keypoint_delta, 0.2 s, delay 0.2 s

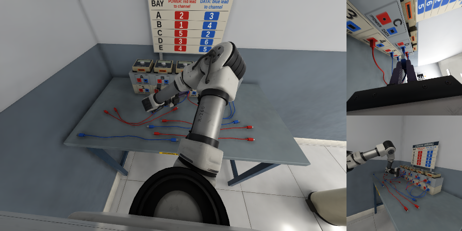R 75 411 524, 84 7 53, 9 -100 -1, 12. Base. Head 5 50. Camera 544, 0 76 64, 100 0 0

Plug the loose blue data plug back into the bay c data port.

R505527552497472510491495511
